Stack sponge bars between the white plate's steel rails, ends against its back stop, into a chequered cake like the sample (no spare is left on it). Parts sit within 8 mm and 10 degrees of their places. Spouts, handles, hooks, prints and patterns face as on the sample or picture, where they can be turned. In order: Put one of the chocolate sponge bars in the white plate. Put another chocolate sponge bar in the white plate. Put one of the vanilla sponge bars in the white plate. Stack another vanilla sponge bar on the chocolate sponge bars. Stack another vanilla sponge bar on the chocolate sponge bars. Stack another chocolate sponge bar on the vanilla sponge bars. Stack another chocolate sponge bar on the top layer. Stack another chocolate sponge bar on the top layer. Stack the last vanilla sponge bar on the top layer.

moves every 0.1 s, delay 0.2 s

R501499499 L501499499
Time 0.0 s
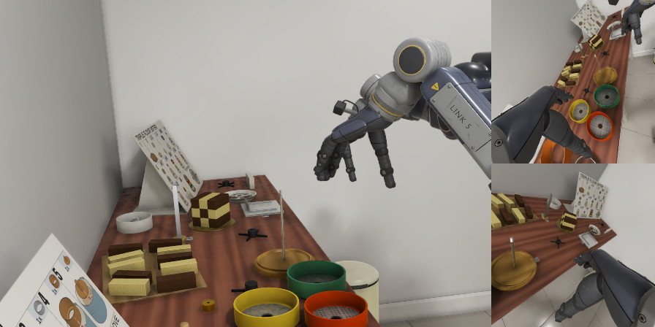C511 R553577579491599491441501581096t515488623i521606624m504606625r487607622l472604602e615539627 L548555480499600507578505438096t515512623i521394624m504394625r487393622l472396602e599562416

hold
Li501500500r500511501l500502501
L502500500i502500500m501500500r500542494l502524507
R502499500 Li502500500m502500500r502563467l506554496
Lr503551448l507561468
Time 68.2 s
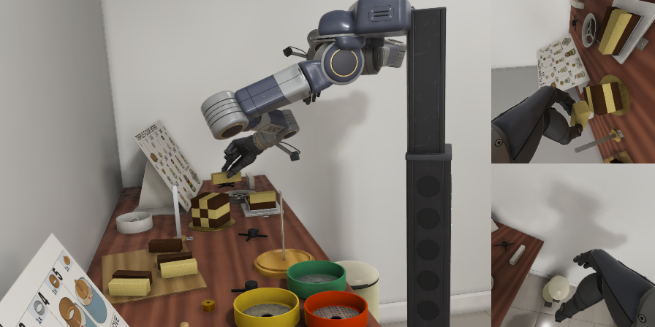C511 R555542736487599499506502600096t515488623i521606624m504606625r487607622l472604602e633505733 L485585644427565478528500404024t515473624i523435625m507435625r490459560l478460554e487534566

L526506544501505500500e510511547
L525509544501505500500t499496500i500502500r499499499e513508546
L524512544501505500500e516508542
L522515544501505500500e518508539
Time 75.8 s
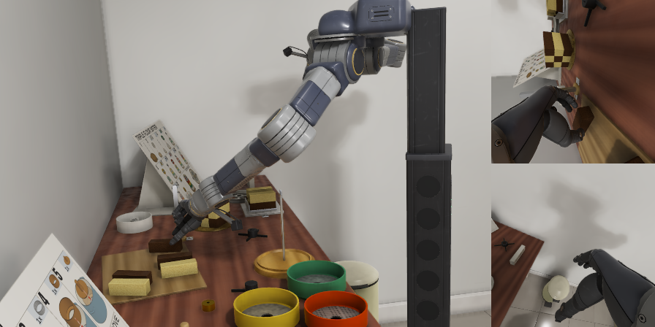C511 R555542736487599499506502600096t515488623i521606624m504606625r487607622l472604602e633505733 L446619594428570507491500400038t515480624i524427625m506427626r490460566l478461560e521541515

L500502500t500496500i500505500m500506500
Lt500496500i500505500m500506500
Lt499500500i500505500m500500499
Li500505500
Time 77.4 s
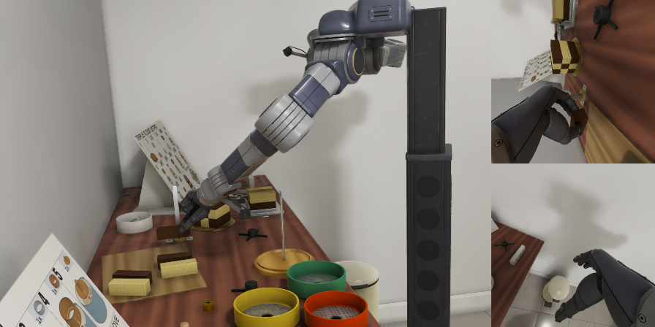C511 R555542736487599499506501600096t515488623i521606624m504606625r487607622l472604602e633505733 L454608599429570507491500400023t516474624i524436625m506436625r490459560l478460555e516528512

L532471533
L530473535e471483523
L529475537e471490527
L529478539501500500500e471497533
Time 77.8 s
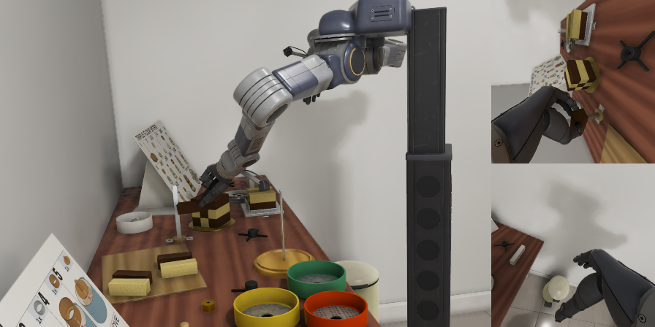C511 R555542736487599499506502600096t515488623i521606624m504606625r487607622l472604602e633505733 L468595613430571506491499400023t516473624i524436625m506436625r490458559l478460554e504518518

L530481540501499499500
L529483541500498500500
L529487543500498500500
L529490544500497500500e480520560
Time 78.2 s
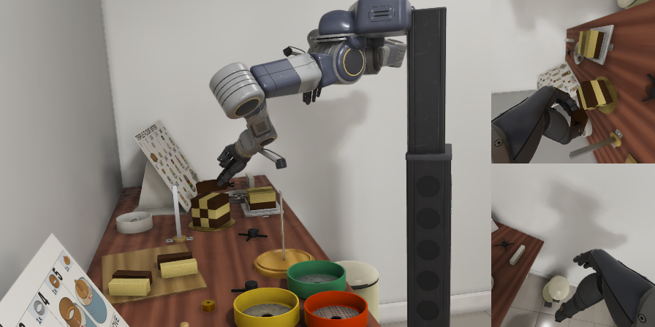C511 R555542736487599499506502600096t515488623i521606624m504606625r487607622l472604602e633505733 L481586631431572506492500400023t516473624i524436625m506436625r490458559l478460554e491519536

L528493544500497500500e486520564
L528496544500497500500e495523565
L529501544500496500500e502524566
L529505544501495500500e510523566
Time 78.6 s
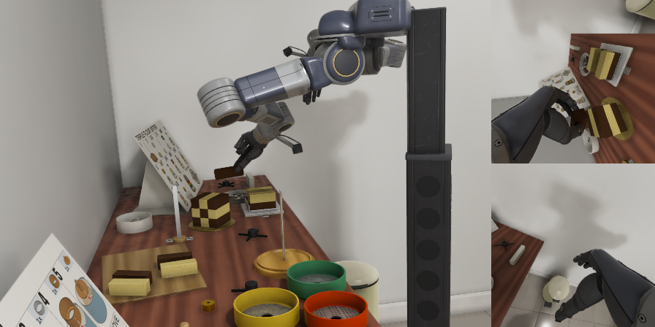C511 R555542736487599499506502600096t515488623i521606624m504606625r487607622l472604602e633505733 L493582651431572502496500400023t516473624i524436625m506436625r490458559l478460554e485529563

L529509544501495500500e516521563
L530513542500495501500e522519560
L531518539500495501500t499496499i500501500m500504498e527517555
L531523535501495501500e531516549
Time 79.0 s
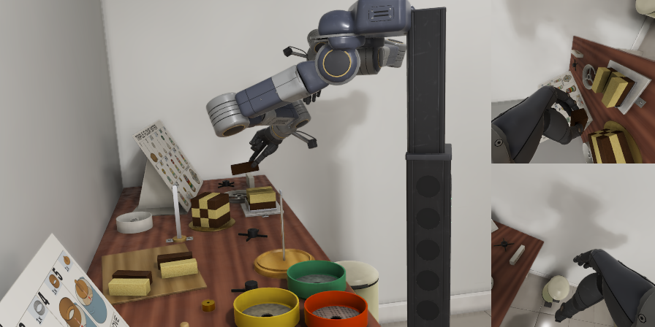C511 R555542736487599499506502600096t515488623i521606624m504606625r487607622l472604602e633505733 L505585671431572496505499400023t516473624i524436625m506436625r490458559l478460554e491538592

L530524526501496502500
L527522516501497502500
L521518507501499502500
L515512500
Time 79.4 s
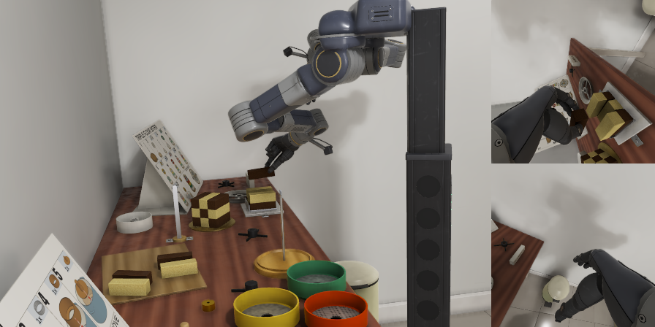C511 R555543736487599499506502600096t515488623i521606624m504606625r487607622l472604602e633505733 L517594684430571491512499401023t515474624i524436625m506437625r490458559l478460554e502543607

L508506497500500501500
L503502498
L501500499
hold
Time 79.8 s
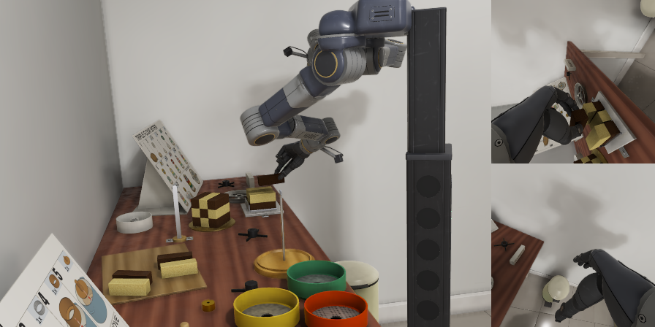C511 R555542736487599499506502600096t515488623i521606624m504606625r487607622l472604602e632505734 L524600686428569490513500401023t515474624i524436625m506437624r490458559l478460554e508547612

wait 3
L500499498
hold
L501500498
L501500498
hold
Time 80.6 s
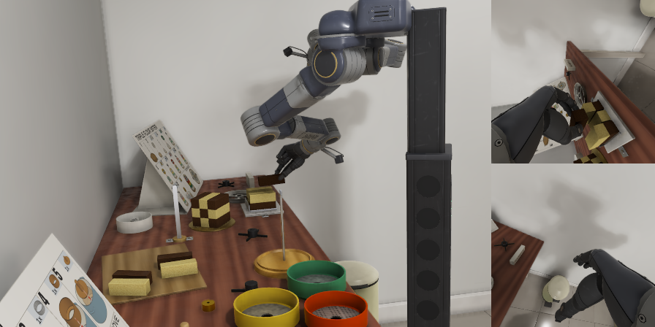C511 R555542736487599499506502600096t515488623i521606624m504606625r487607622l472604602e632505734 L524600686428569490513500401023t515474624i524436625m506437624r490458559l478460554e508547612

L500500499
L498504500500500502500
L497510500500501504500
L499513500
L500514499500500501500e504502502
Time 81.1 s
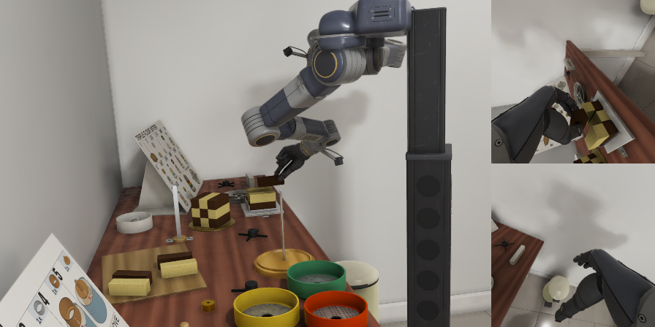C511 R555542736487599499506502600096t515488623i521606624m504606625r487607622l472604602e632505734 L523603686426567491513500401023t515474624i524436625m506437624r490458559l478460554e509548612

L501514499
L501513499
L500511499
L500510499
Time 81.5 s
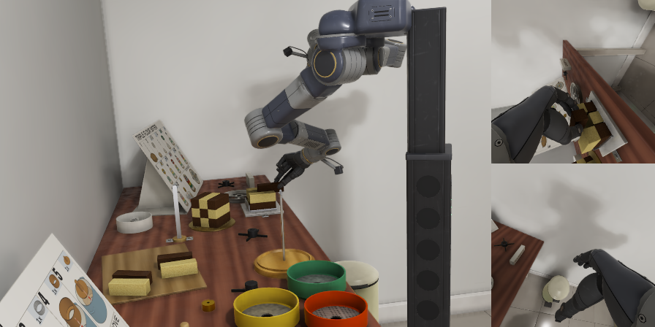C511 R555542736487599499506502600096t515488623i521606624m504606625r487607622l472604602e632505734 L523609686426566490513500401023t515474624i524436625m506437624r490458559l478460554e511549612

L501507499
L501504499
hold
hold
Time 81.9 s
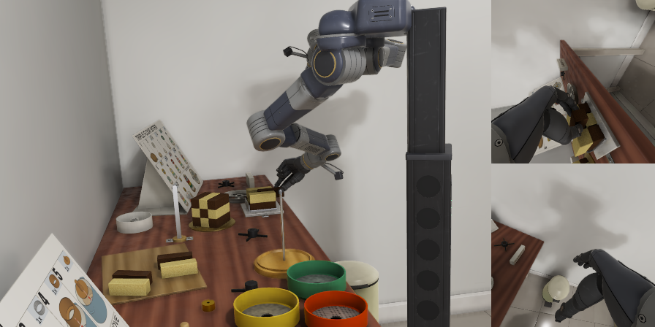C511 R555542736487599499506502600096t515488623i521606624m504606625r487607622l472604602e632505734 L523612686426566490513500401023t515474624i524436625m506437624r490458559l478460554e512551612

hold
L500500498t499498500m500501500
Lt500499500i500501500m500501500
L501500499t500502500i500498500m500499500
L503500499t500503500i500497500m500497500
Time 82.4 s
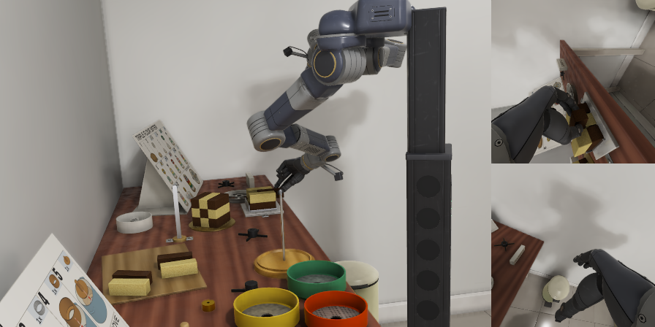C511 R555542736487599499506502600096t515488623i521606624m504606625r487607622l472604602e632505734 L523613686426566490513500401023t515474624i524436625m506436625r490458559l478460554e512551612

L510499500t500504500i500495500m500496500
L518498501t500506500i500492500m500491500r500500502l500500501
L521498501t500504500m500492500r500500503l500501503
L521499499i500495500r500499503l501501504e512500510
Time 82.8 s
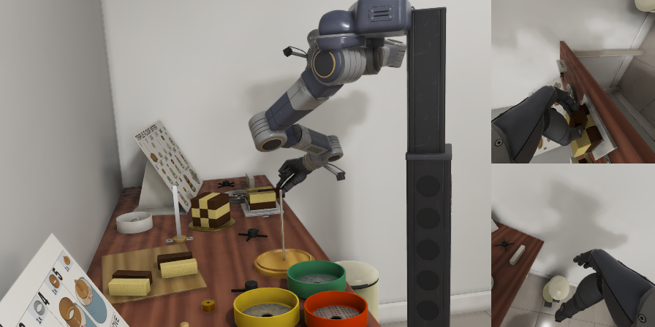C511 R555542736487599499506502600096t515488623i521606624m504606625r487607622l472604602e632505734 L527613687426566490513500401033t515479624i524430625m506431625r490458559l478460554e514552614

L516502491r500500502l501501504e506502504
L509505483r500500502e500505495
L501505482m500499500l500500502e496505491
L494503485r500500502e493502491
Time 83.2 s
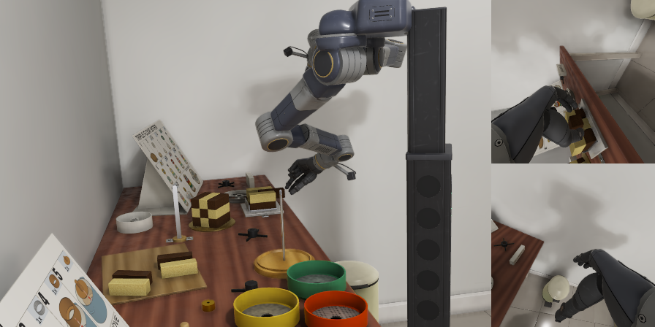C511 R555543736487599499506502600096t515488623i521606624m504606625r487607622l472604602e632505734 L534614684426566491513500401040t515481624i524426625m506426625r490458563l479461558e517553615

L488502490r500501501
L483500495r500501501
L482500497r500501501
L483500497
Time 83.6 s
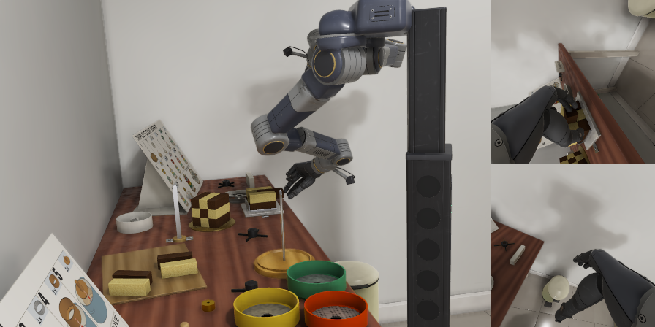C511 R555542736487599499506502600096t515488623i521606624m504606625r487607622l472604602e632505734 L530615679426566491513500401041t515481624i524426625m506425625r490458564l478461559e514554612

L487499497r500501501
L492499498
L496499499
hold
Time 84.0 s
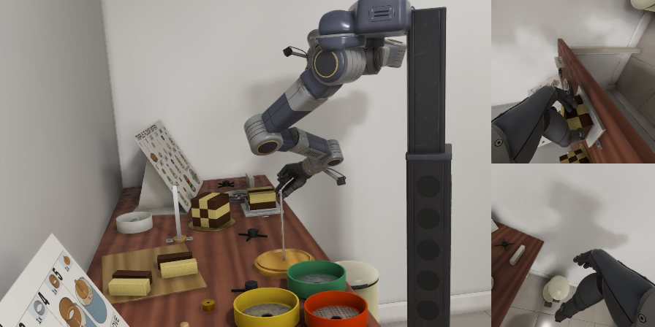C511 R555542736487599499506502600096t515488623i521606624m504606625r487607622l472604602e632505733 L523615679426566491513500401041t515481624i524426625m506425625r490460566l478461560e509552607

hold
hold
L507499499
L511497499
L504486498e497494503
